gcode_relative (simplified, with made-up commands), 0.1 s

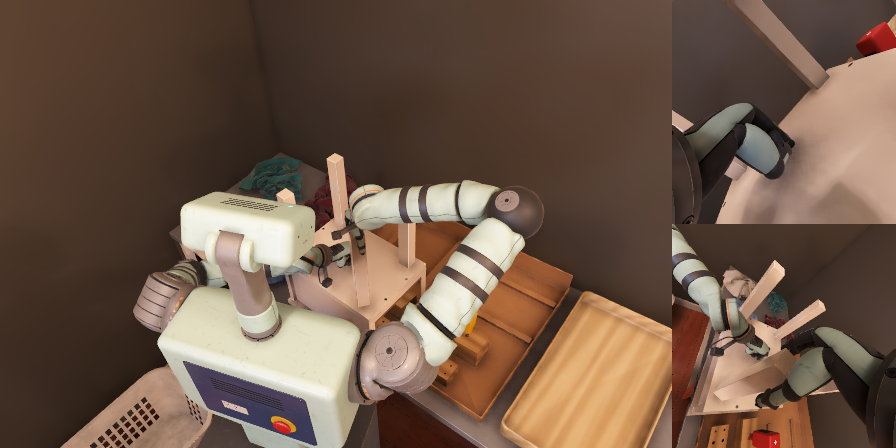R 374 -22 489, 0 -1 -100, 80 60 0, 67, tips 13 -1 105, 18 79 106, 4 79 106. L 511 48 243, 36 -22 -91, -78 46 -42, 0, tips 18 -37 68, 14 -42 105, 5 -37 62. Base. Camera -427 -367 1373, 65 32 -69, 36 -93 -9

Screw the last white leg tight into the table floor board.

T1 G91 G1 X0.0 Y0.0 Z0.0 A0.0 B0.0 C11.4 S67.7
